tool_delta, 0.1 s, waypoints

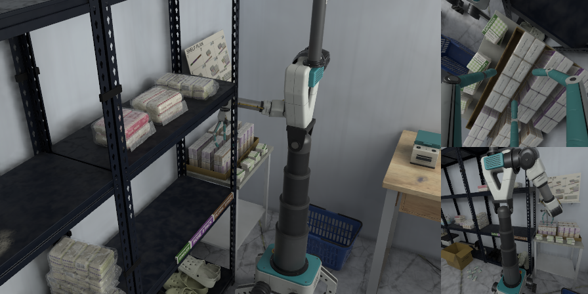R 23 1285 2341, 0 100 0, -89 1 45, 87, tips 0 -50 200, 43 25 199, -43 25 199. Base. Camera 2117, 0 49 87, 100 0 0

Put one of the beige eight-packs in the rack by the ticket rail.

R501501522499500500501t500500500i500500500m500500500 B500500500
